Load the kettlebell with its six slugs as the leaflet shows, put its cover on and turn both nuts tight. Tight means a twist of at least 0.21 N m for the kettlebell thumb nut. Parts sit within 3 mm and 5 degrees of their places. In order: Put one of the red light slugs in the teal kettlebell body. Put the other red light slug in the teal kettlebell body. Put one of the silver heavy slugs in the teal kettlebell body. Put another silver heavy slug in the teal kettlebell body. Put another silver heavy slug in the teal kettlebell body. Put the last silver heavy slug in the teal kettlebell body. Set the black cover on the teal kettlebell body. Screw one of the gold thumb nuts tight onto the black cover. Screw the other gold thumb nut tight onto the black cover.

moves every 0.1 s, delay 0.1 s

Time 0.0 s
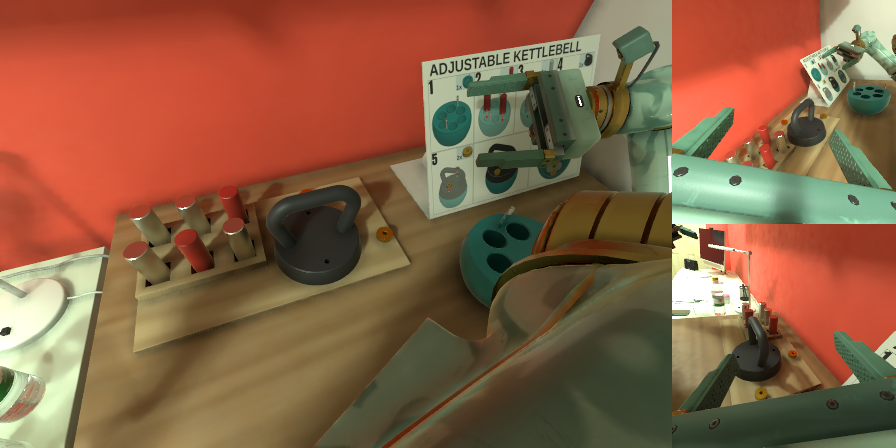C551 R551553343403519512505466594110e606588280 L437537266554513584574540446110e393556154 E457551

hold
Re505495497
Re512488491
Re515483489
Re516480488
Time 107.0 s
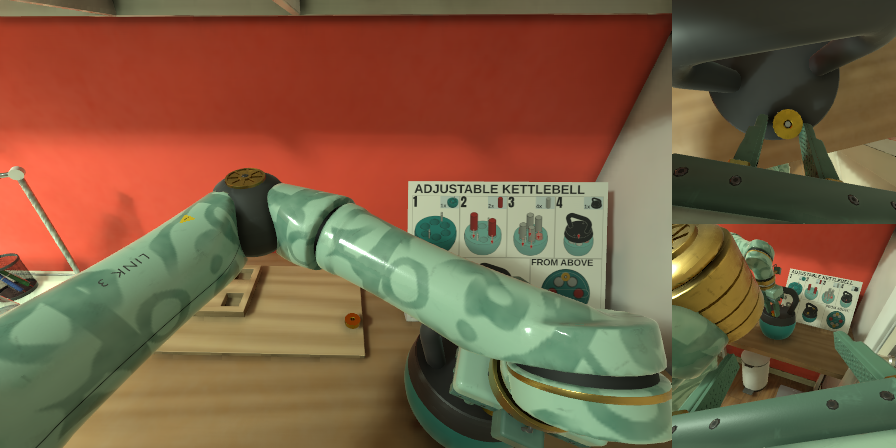C531 R583553200477520595589465529110e537586142 L549590296517592534591499458037e481534317 E522531

L511500501
L510500510
L511500515
L510500515
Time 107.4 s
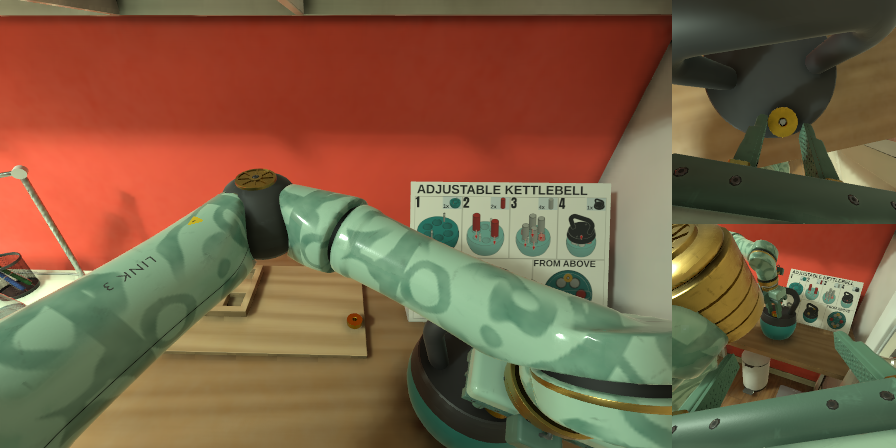C531 R583553200477520595589465529110e538586141 L553590297515593534591500459037e483534316 E522531

L502499512
L493499508
L489500498
L490500489
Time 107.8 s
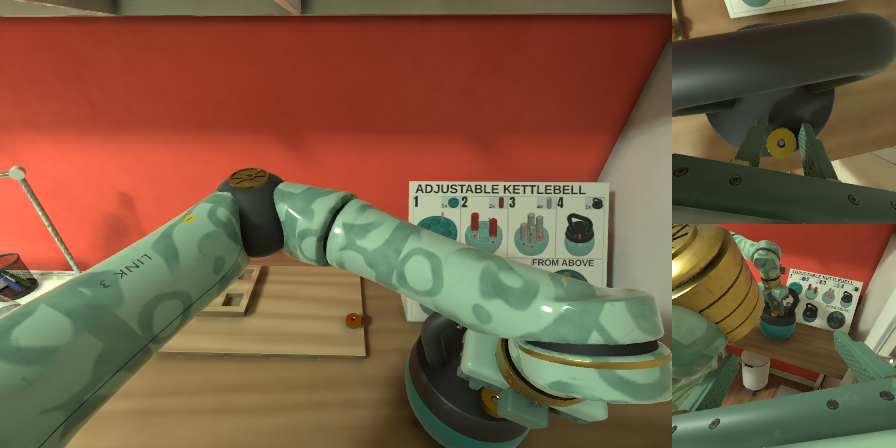C531 R583553200477520595589465529110e537586141 L552589302516592534591500458038e479534318 E522531

L488500483
L489499483
L497499486
L506499490
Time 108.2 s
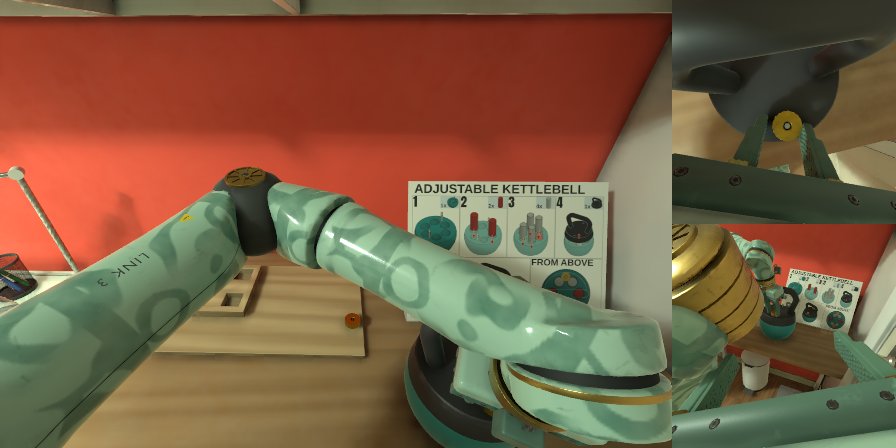C531 R583553200477520595589465529110e537586141 L550590295517592534591499458036e481534317 E522531

L510499501
L510500510
L511500515
L510500515500500499500
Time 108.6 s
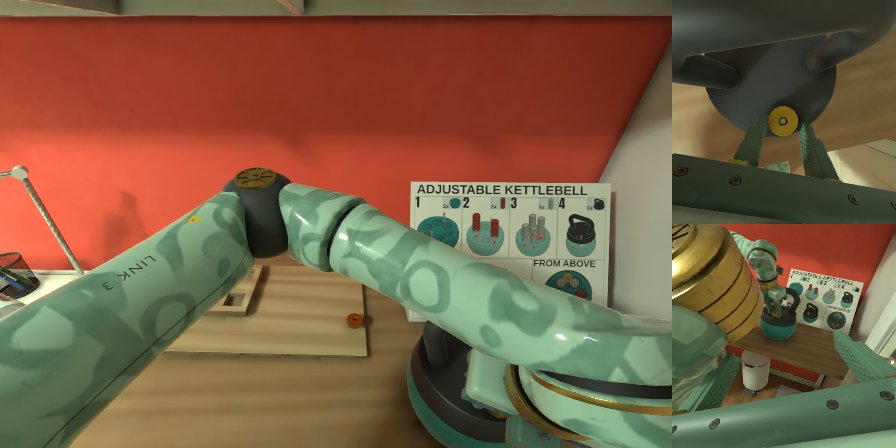C531 R583553200477520595589465529110e538586142 L553589297515593534591500459037e483534316 E522531

L503500506501494499500
L495500497501488499500
L494500494500485499503
L497499497500485499500
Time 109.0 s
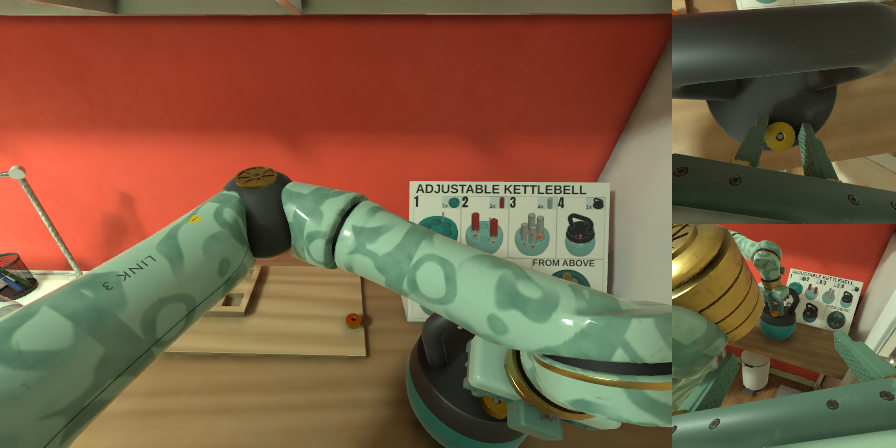C531 R583553200477520595589465529110e537586141 L552590299511593536595500470037e484533315 E522531

L499500500500491500500
L500500500500497500500
hold
L500499499500500500476
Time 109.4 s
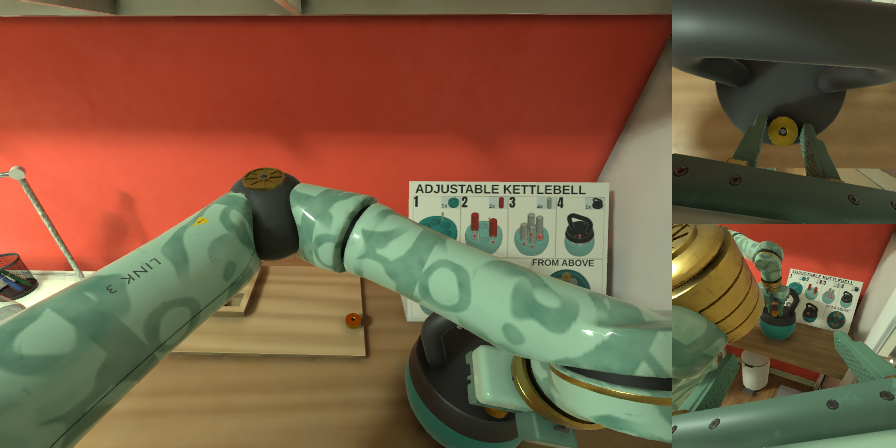C531 R583553200477520595589465529110e537586141 L552589298507593537598500481039e485533315 E522531

L500500500
L500500500
hold
L500500500500501500500
L500500500500507500500
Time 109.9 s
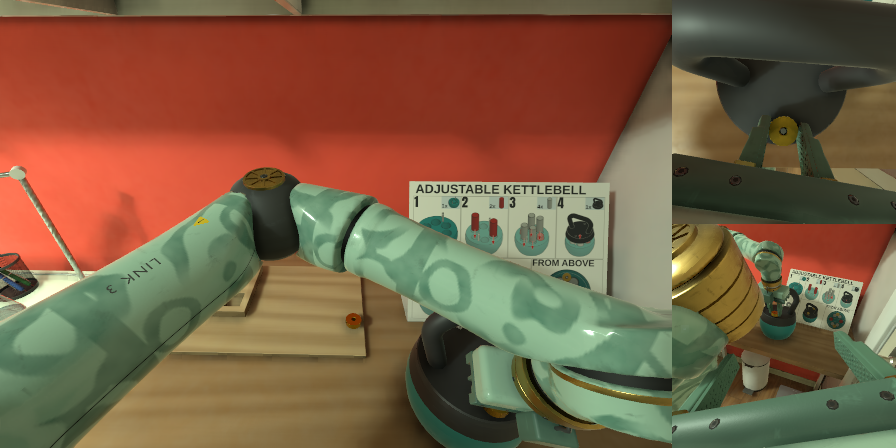C531 R583553200477520595589465529110e537586141 L552589298507593537598500481031e485533315 E522531

L500500500500514500500
L500500500500516500500
L500500500500515500500
L500500499500512500500
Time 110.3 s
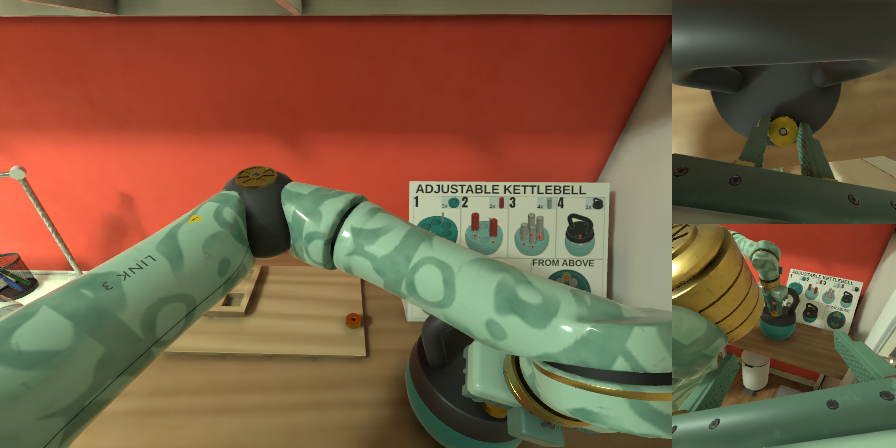C531 R583553200477520595589465529110e537586141 L552589299514592535593499464031e482533317 E522531

L500500499500510500500
L500500499500508500500e495505503
L500500500500506500500
hold
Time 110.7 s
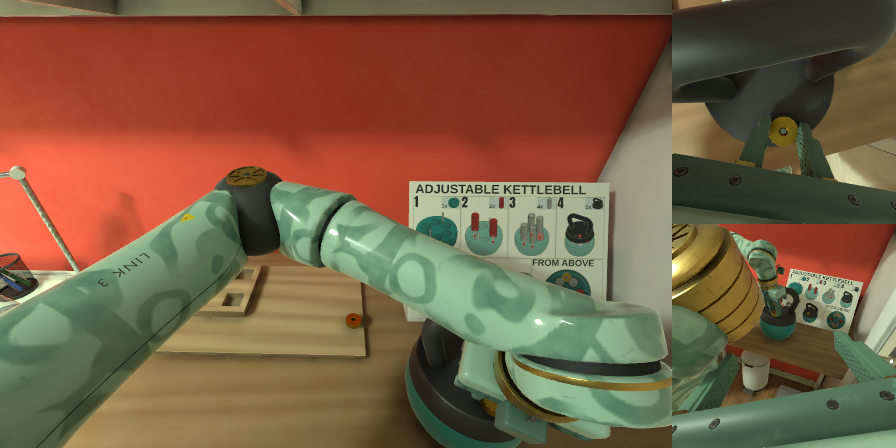C531 R583553200477520595589465529110e537586142 L552590298518592534588500453031e480535318 E522531

hold
hold
hold
L500500500500506500500
L500500500500511500500
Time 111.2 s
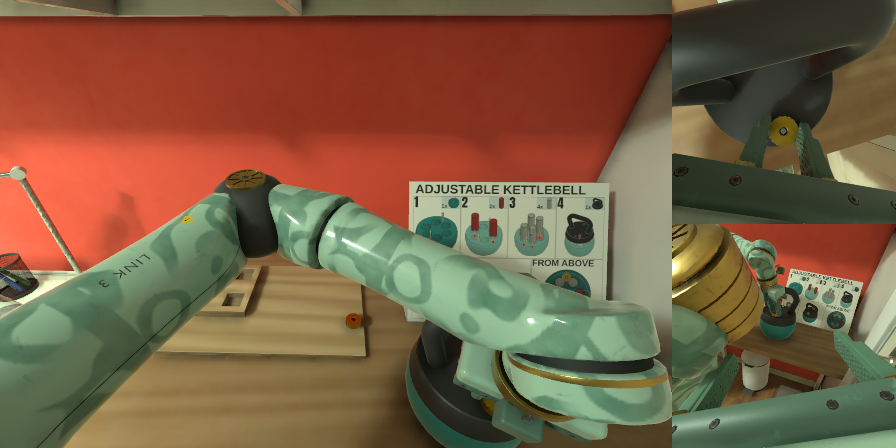C531 R583553200477520595589465529110e537586142 L552590298519592533587499451031e479535318 E522531

L500500500500512500500
L500500499500511500500
L499500499500509501500
L499500500500508501500
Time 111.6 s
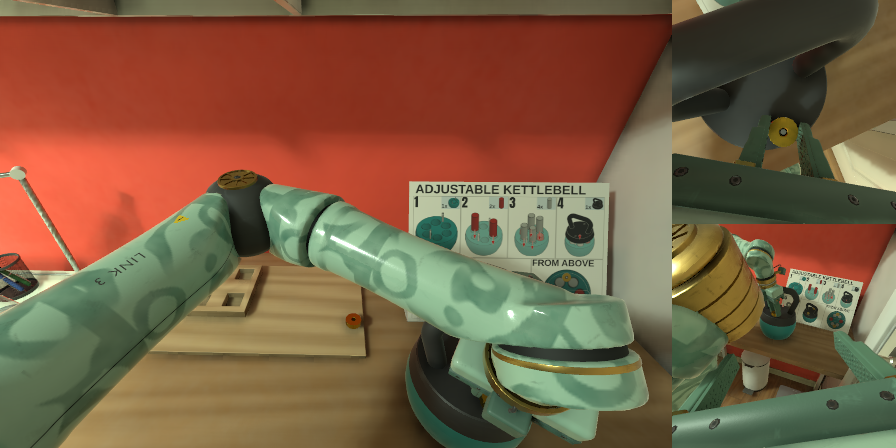C531 R583553200477520595589465529110e537586142 L552590298524592530578499438031e477535319 E522531

hold
hold
L499500500500501500513
hold
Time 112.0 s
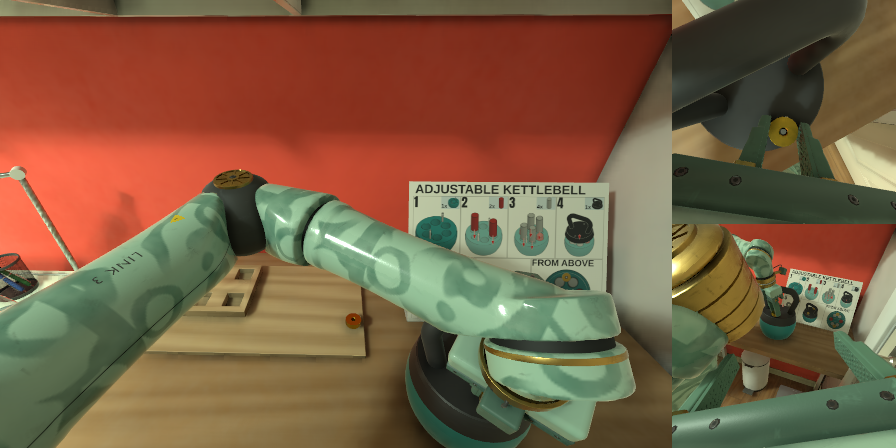C531 R583553200477520595589465529110e537586142 L552590298525592528576500435031e476536320 E522531

hold
hold
L500498499
L497490496
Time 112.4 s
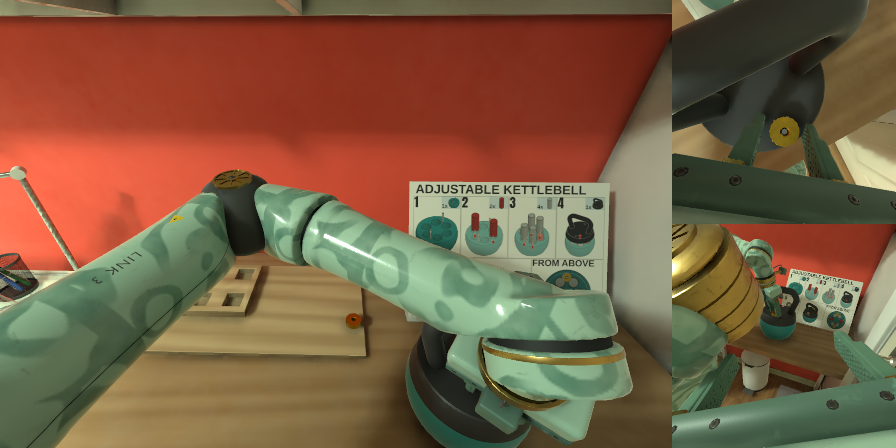C531 R583553200477520595589465529110e537586142 L552590298525592528575500434044e476536320 E522531

L493480494
L486468493
L478461494501500500512
L469461502501500499500
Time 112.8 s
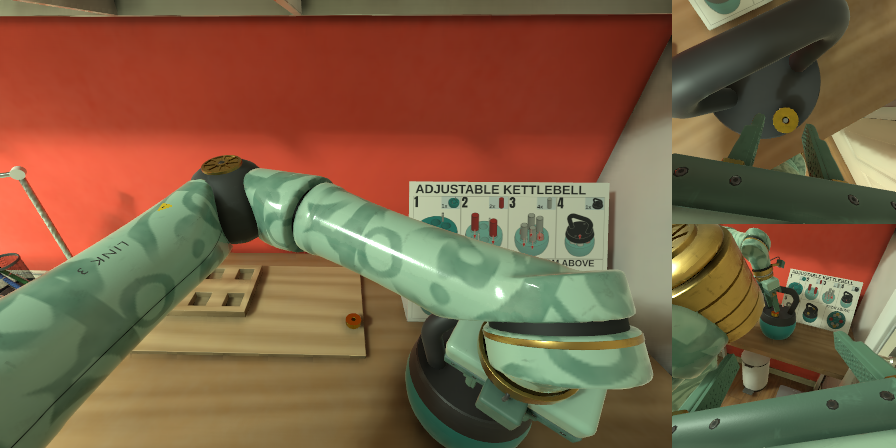C531 R583553200477520595589465529110e537586142 L548579296526592529575500434047e472527320 E522531

L463465512501500499500
L464471525
L468476535501499499500
L473481543502499499500
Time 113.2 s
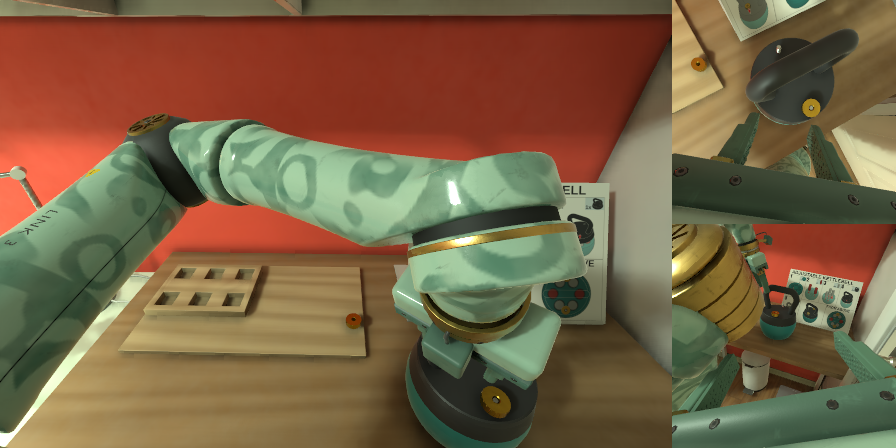C531 R583553200477520595589465529110e538586142 L533565303527591530575499434056e453521323 E522531

L477485547502500499500
L480487550502499499500
L483490551503499498500
L485497551504499497500
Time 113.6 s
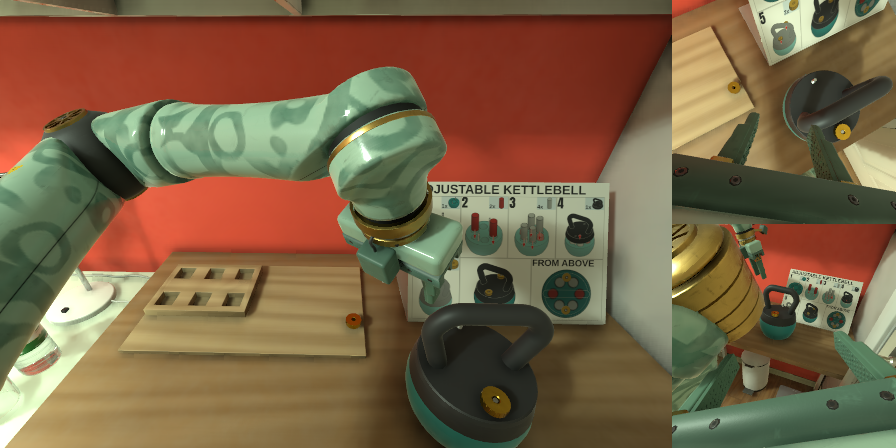C531 R583553200477520595589465529110e537586142 L523559324529590533575499434056e437522323 E522531

L487506550504499497500
L489523541503499498500
L491539529503499498500
L492549518502500499500
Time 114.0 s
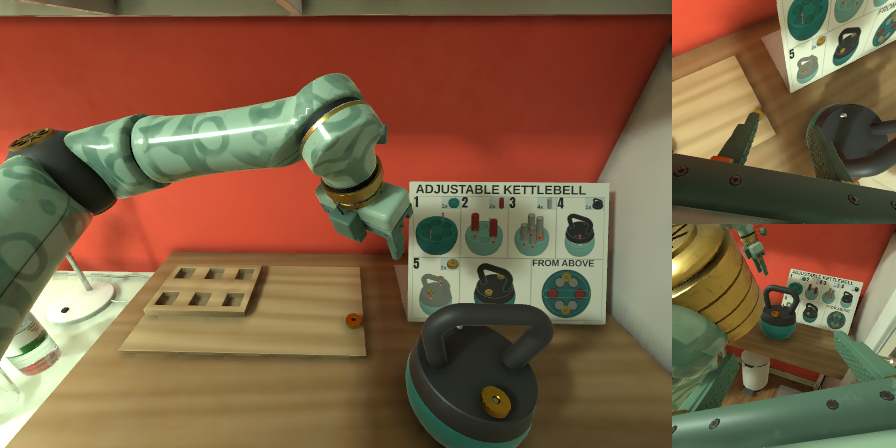C531 R583553200477520595589465529110e537586142 L518565343532587537576500435056e428530324 E522531

L493552512
L493553509
L493553509
L494551508
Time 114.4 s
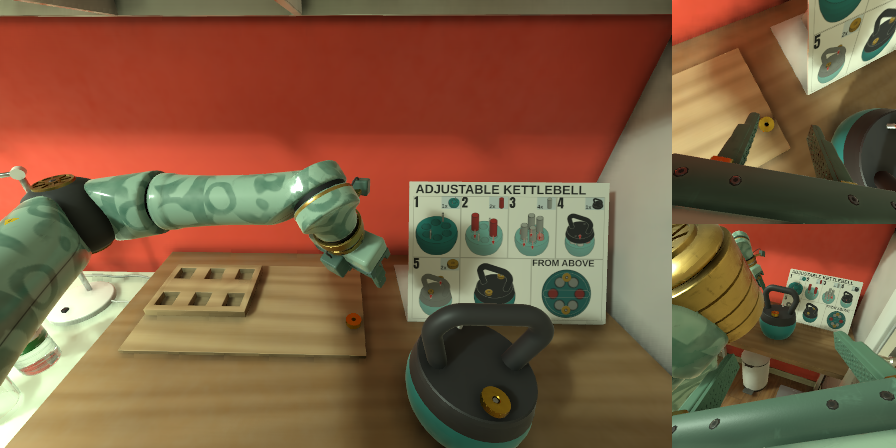C531 R583553200477520595589465529110e537586141 L515588349533587538576500435056e424543323 E522531

L494547508
L495536506
L497524504
L499512501
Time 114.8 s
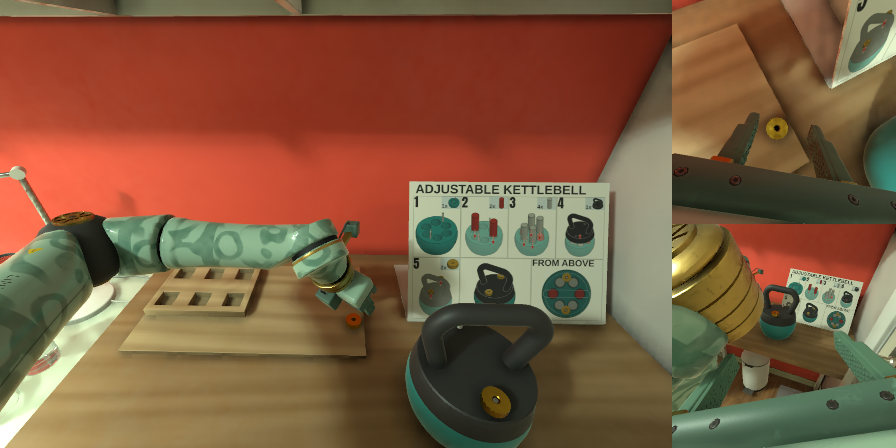C531 R583553200477520595589465529110e537586141 L513606352533587538576500435056e423552322 E522531

hold
hold
hold
L499507501500500500490
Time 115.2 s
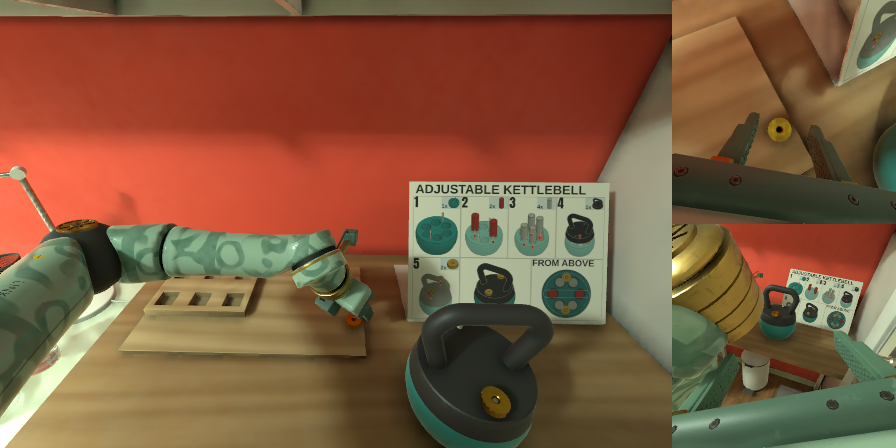C531 R583553200477520595589465529110e537586142 L513608352533586538576500435056e423553322 E522531

L499514501
L500518501
L500517500
L500514500
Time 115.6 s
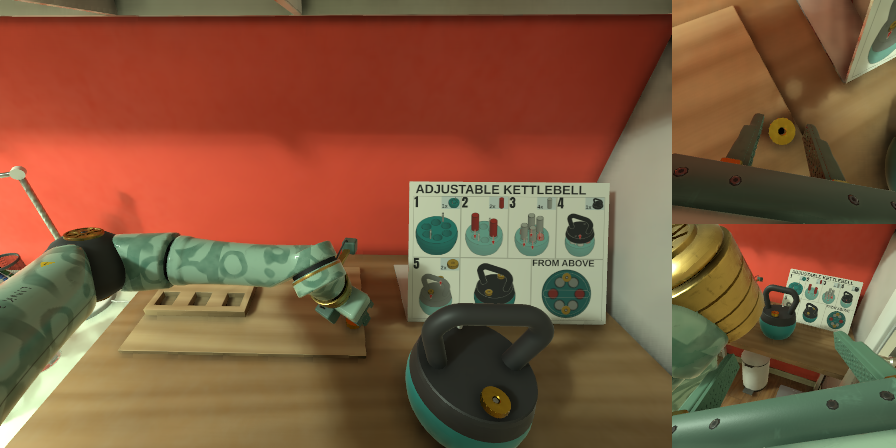C531 R583553200477520595589465529110e537586141 L513615353533586538576500435046e424557322 E522531

L500511499
L500506500
hold
hold
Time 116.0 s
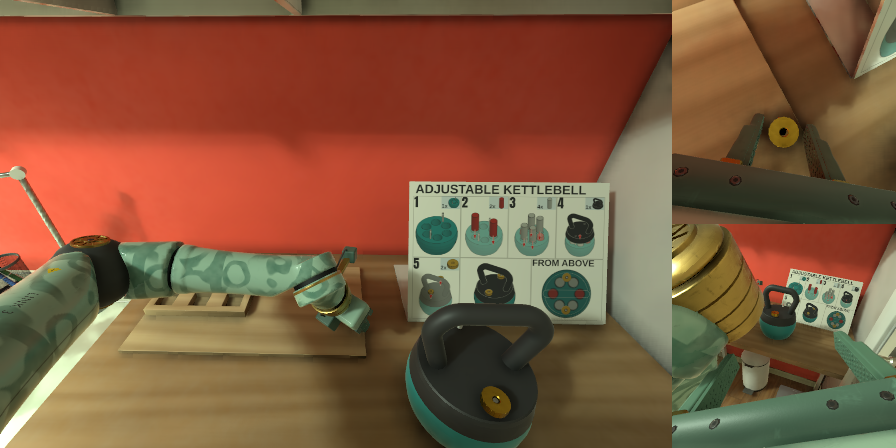C531 R583553200477520595589465529110e537586142 L513618353533586538576500435046e424558322 E522531

L500499499500500500469
hold
hold
hold
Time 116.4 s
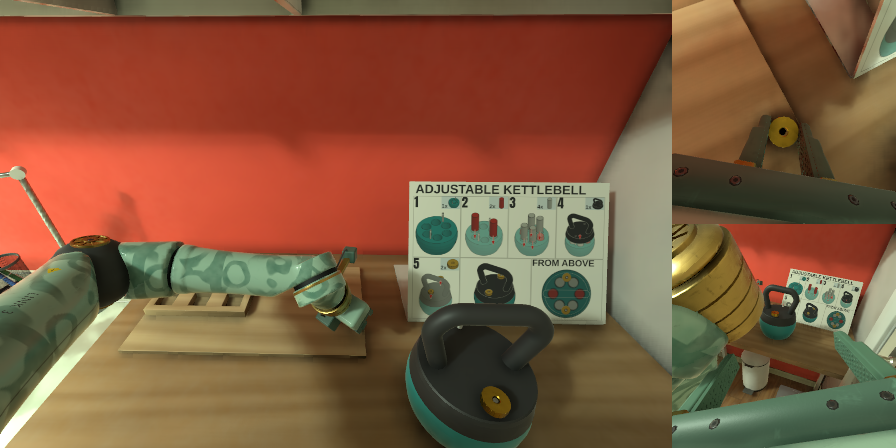C531 R583553200477520595589465529110e537586142 L513618353533586538576500435031e424558322 E522531

L499498500
L499489500
L500478500
L503464499500503501500
L506456497500507501500
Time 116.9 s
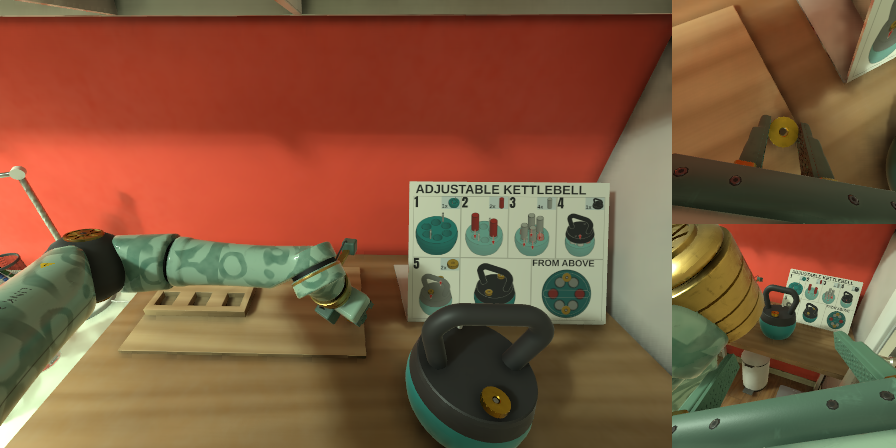C531 R583553200477520595589465529110e538586141 L513609353533587538575500434031e423554322 E522531

L510464495500512500500
L512477494499517500500
L514486494499519500500
L514490494500519499500
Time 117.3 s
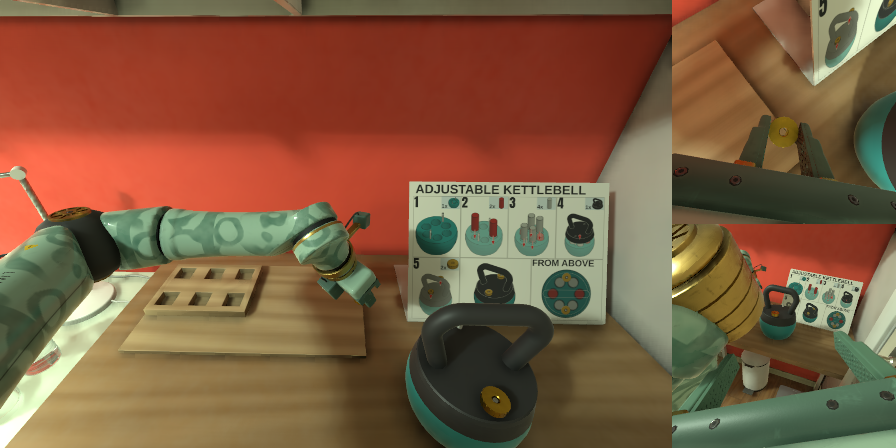C531 R583553200477520595589465529110e537586141 L518597350540587528558500418031e424548323 E522531

L514492493500519499500
L513492492500519500500
L513492493500519500500
L513492493500519499500
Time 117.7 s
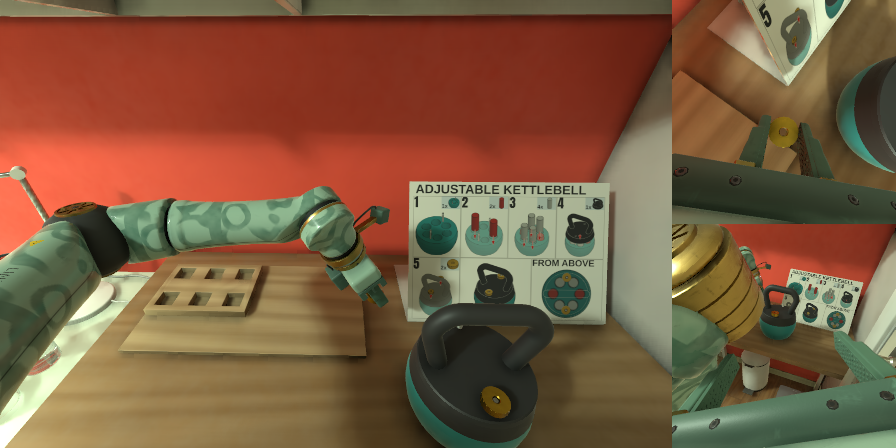C531 R583553200477520595589465529110e537586142 L524594347547587516532500405031e427547324 E522531

L513492493500519499500
L512492493500519500500
L512492493500519500500
L512492492500519500500
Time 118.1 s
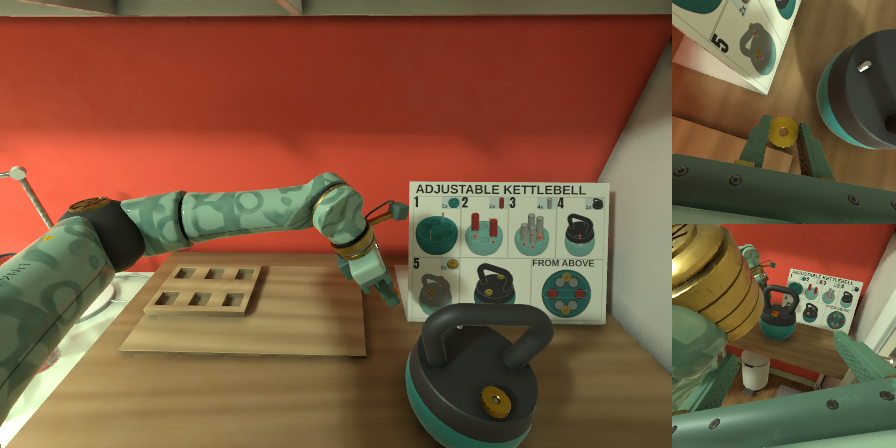C531 R583553200477520595589465529110e537586142 L529591344550587502503500400031e432546325 E522531

L512492492500518500500
L512492493500518500500
L512492493500519500500
L511492493500519500500
